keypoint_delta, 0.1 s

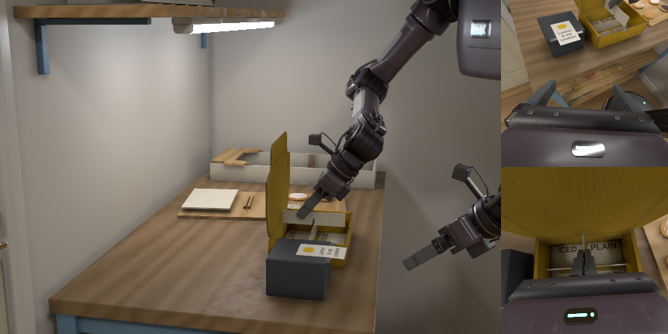R 117 426 1344, -60 79 14, 22 0 97, 2. L 314 410 1048, -57 65 50, 67 2 74, 110. Base. Camera 509, 0 23 97, 100 0 0

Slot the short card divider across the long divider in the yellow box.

R498506500501499504499499496 L500500500 B500500500
